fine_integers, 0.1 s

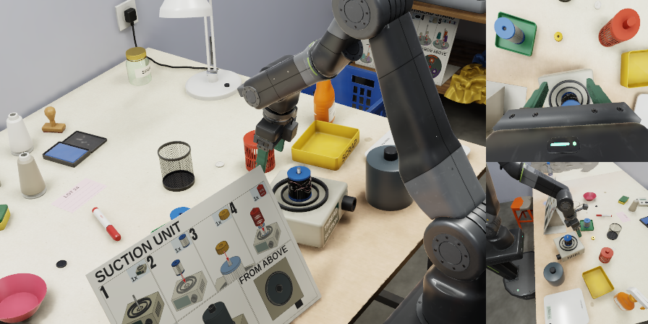R 582 -112 166, 25 -2 -97, 16 -98 6, 76. Camera -373 1040 1157, 56 -62 -56, -78 -63 -8
58247,-11165,16566,30624,2603,3917,7597

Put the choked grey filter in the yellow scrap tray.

54940,-12002,17981,30740,377,4696,7597
